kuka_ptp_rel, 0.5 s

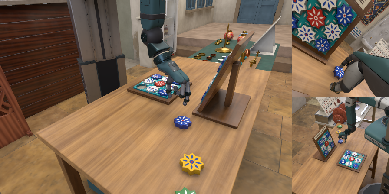R joints -10 78 106 -41 -1, 523 95 72, 2 -1 -100, 98 19 1, 36, tips 15 12 124, 15 82 125, 7 44 74. Torso joints 935. Base. Camera 954 -259 392, -77 41 -49, 48 87 -4

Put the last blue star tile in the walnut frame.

PTP_REL {A1 1.95, A2 1.07, A3 -8.49, A4 6.73, A5 -8.39}
GRIP(36.2)
